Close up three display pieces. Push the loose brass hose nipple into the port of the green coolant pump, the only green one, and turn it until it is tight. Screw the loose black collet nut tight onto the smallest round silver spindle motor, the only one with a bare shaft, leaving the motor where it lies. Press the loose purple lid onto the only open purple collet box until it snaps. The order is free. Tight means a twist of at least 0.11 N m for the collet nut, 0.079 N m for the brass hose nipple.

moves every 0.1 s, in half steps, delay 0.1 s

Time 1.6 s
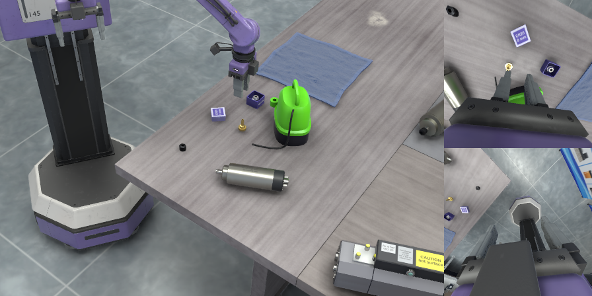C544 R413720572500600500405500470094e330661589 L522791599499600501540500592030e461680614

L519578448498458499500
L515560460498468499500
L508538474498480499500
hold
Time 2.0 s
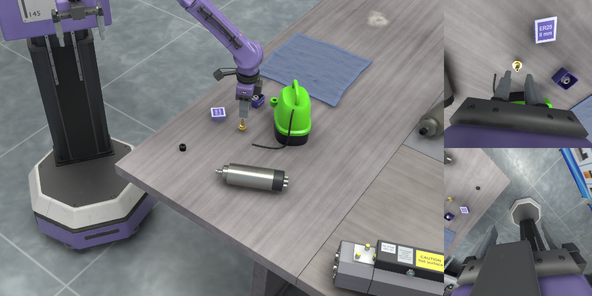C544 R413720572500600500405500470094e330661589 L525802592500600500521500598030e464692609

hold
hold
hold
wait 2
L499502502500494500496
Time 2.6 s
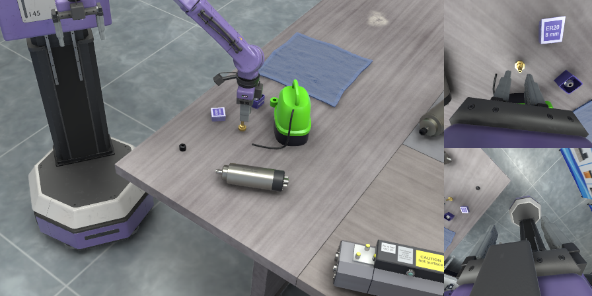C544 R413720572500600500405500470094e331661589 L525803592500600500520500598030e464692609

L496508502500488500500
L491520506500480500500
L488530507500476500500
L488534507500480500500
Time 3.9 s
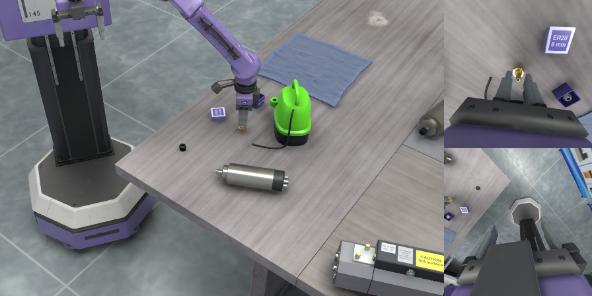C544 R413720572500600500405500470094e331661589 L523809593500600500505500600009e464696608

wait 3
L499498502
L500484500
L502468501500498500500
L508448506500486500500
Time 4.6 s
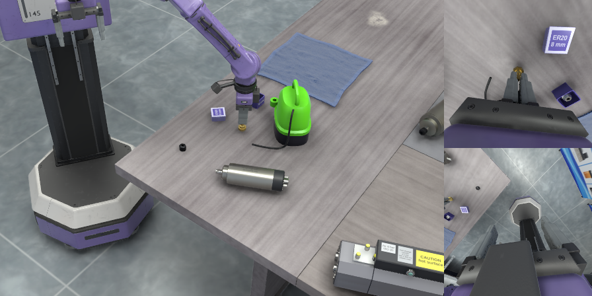C544 R413720572500600500405500470094e331661589 L523808593500600500505500600009e464694608

L515436513500470500500
L522434520500458500500
L529438522500452500500e493476507
L532444524500450500500e495482507
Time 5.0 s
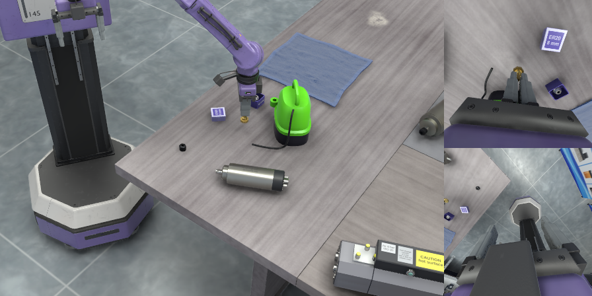C544 R413720572500600500405500470094e331661589 L525799595500600500490500599009e463689610

L532450524502448501500e500486507
L534454525500448500500
L535460527500448500500
L540468530501448498500
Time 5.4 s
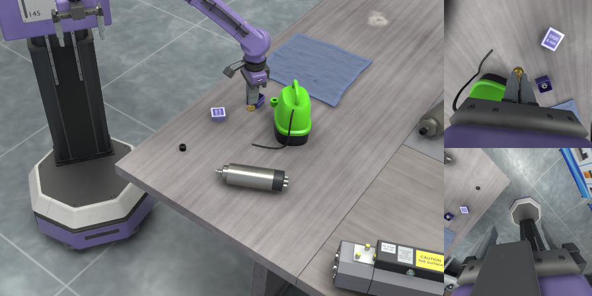C544 R413720572500600500405500470094e331661589 L530791599500600500462500592009e464687612

L543478532500448500500
L548486536500448500500
L550494537500448500500
L552498538501448498500
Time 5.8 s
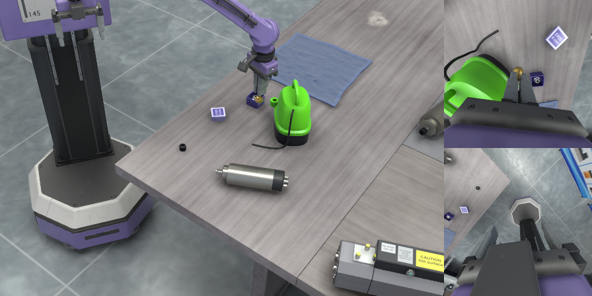C544 R413720572500600500405500470094e330661589 L537787604500600500437500578009e468687614

L551500539501448498500e534524511
L552498538500448500500e534524514
L548498536500452500500
L540498530500462500500
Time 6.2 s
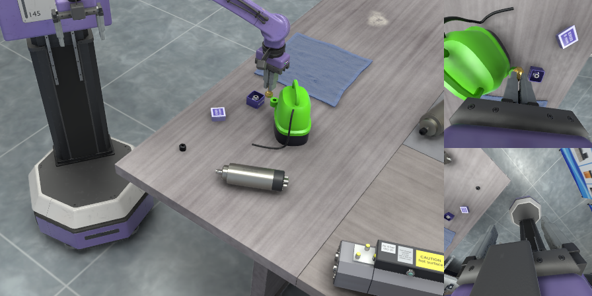C544 R413720572500600500405500470094e331661589 L546787610500600500417500556009e474691616

L529500522500472500500
L515500513
hold
hold
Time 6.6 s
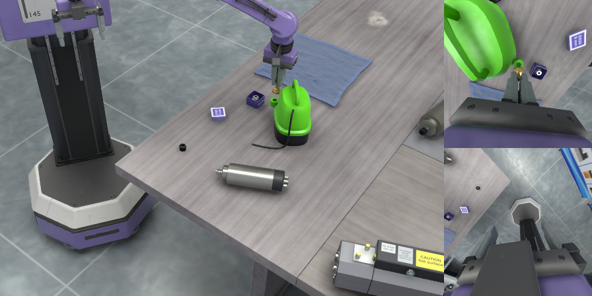C544 R413720572500600500405500470094e331661589 L550787613500600500410500543009e477692618

hold
L498506496
L496512492
L493522488498498499500
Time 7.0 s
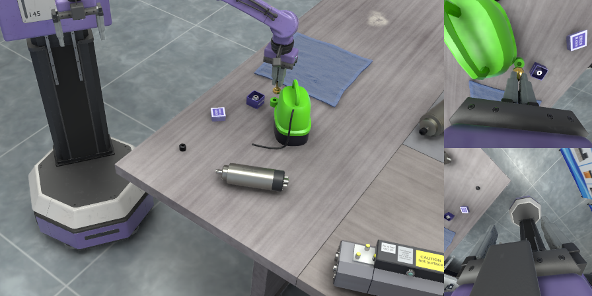C544 R413720572500600500405500470094e331661589 L550788613500600500410500543009e477693618

L492528487
L492526490
L496520495
L497512498
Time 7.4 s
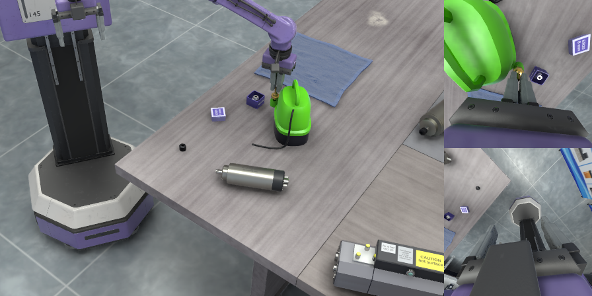C544 R413720572500600500405500470094e331661589 L549792611500600500409500542009e477695617

L498508499
hold
L497504501
L499504502
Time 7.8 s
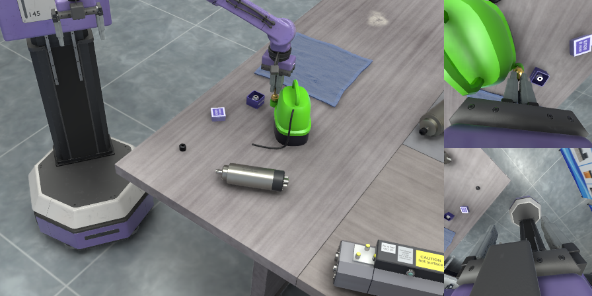C544 R413720572500600500405500470094e331661589 L549793611501600500409501542009e477695617

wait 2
L502504501
hold
L501504498
L500508500
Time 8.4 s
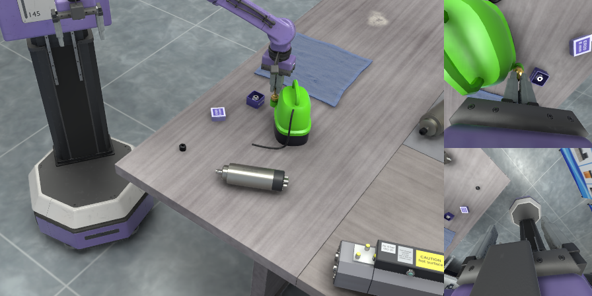C544 R413720572500600500405500470094e331661589 L549793611500600499409501542009e477695617

L500514500
hold
hold
L500514500502500501500
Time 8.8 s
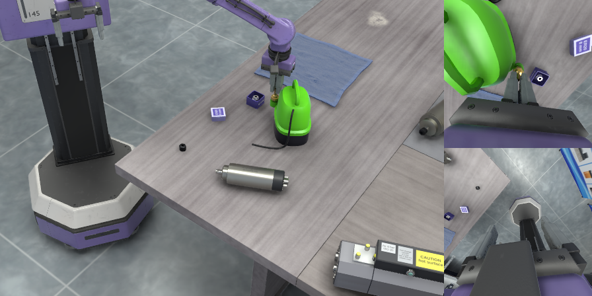C544 R412720572500600500405500470094e331661589 L549793611501600499409501542009e477695617

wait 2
L500508500
L498504499
hold
L497504501
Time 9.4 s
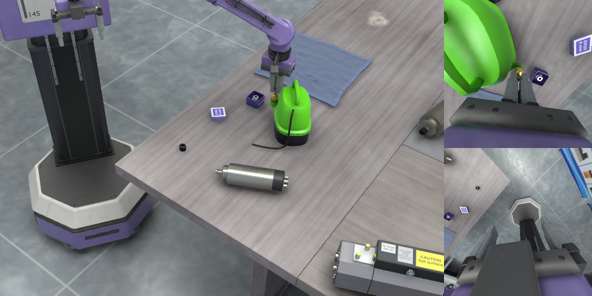C544 R413720572500600500405500470094e331661589 L549793611501600500409501542009e477695617

L499504502
L501504503
hold
L503504502
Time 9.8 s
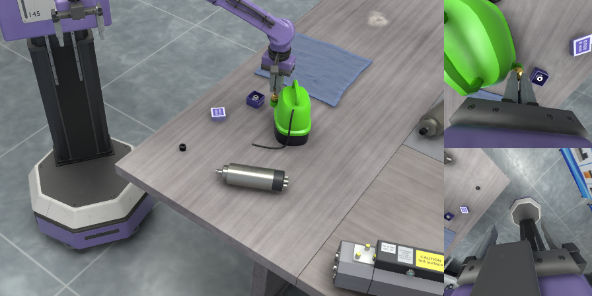C544 R413720572500600500405500470094e331661589 L549793611500600500409501542009e477695617

L503504499
hold
L499504497
hold
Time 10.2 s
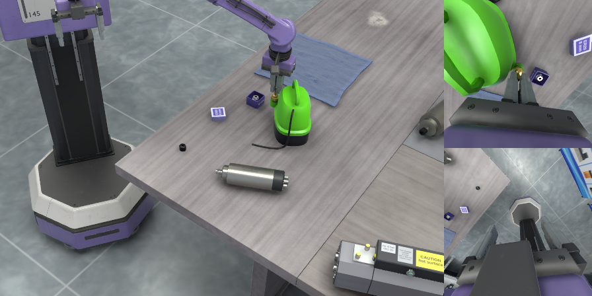C544 R413720572500600500405500470094e331661589 L549793611500600500409500542009e477695617

L498508499
L499514502
hold
hold
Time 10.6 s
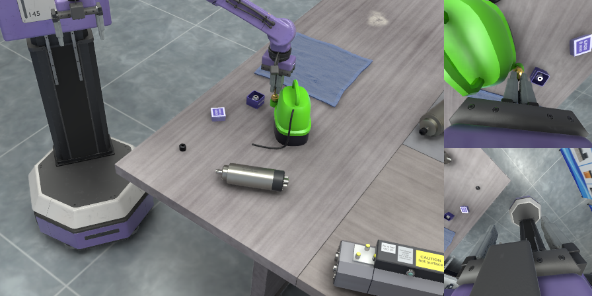C544 R412720572500600500405500470094e331661589 L549793611501600500409501542009e477695617

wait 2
L498508499
L498504499
hold
L497504501
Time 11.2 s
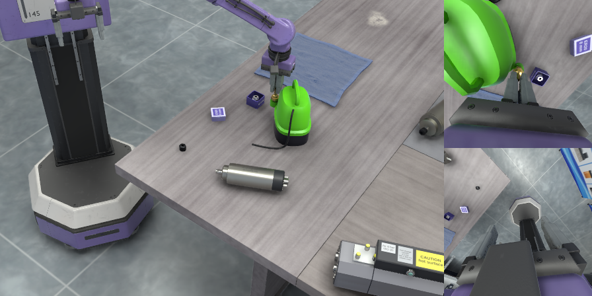C544 R413720572500600500405500470094e331661589 L549793611501600500409501542009e477695617

L498504503
L499504504
L502504504
L503504502
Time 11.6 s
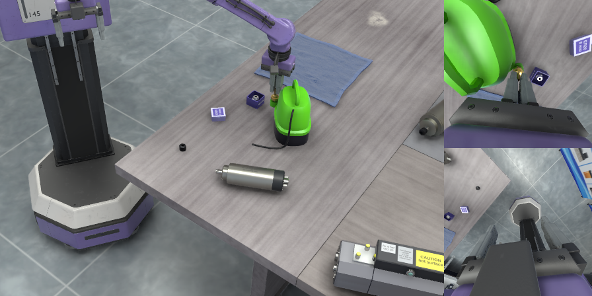C544 R413720572500600500405500470094e331661589 L549793611501600500409501542009e477695617

L504500498
L502498494
L499498494
hold
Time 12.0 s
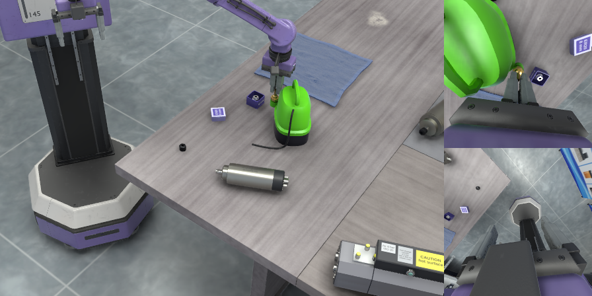C544 R413720572500600500405500470094e331661589 L549793612500600501409499542009e477696617

L498504496
L499508497
L500508500e499510494
L501506498e499510494
